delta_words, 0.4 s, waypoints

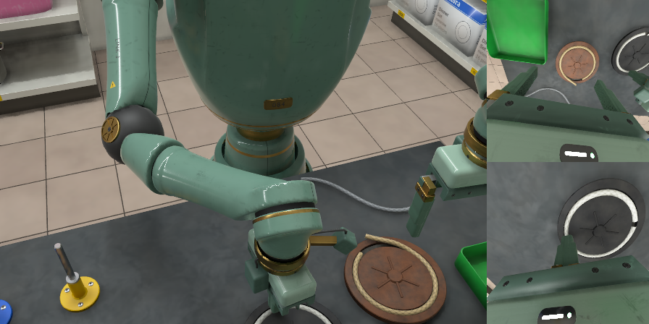R 48 618 347, 0 100 1, 39 1 -92, 0. L 284 480 390, 0 100 0, -98 0 -18, 110. Camera 650, 0 69 72, 100 0 0

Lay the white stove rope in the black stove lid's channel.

R right 10 up 62 away 11 tipaway 0 open 74 L right 0
